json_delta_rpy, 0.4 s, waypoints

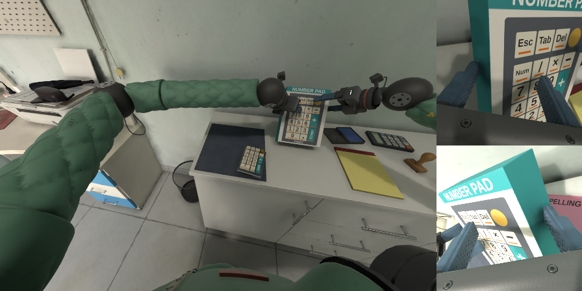R 627 -491 172, 76 39 -52, 5 -84 -55, 83. L 651 -370 144, 43 -71 -57, -76 -62 20, 73. Camera 140 -15 466, 71 -7 -70, -11 -99 0

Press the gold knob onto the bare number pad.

{"right": {"position": {"x": -2.5, "y": 3.1, "z": 1.2}, "rotation": {"roll": 0.4, "pitch": -1.5, "yaw": 1.0}, "grip": 0.74}, "left": {"position": {"x": -4.3, "y": -2.2, "z": 1.1}, "rotation": {"roll": -0.6, "pitch": -0.6, "yaw": -0.9}, "grip": 0.65}}
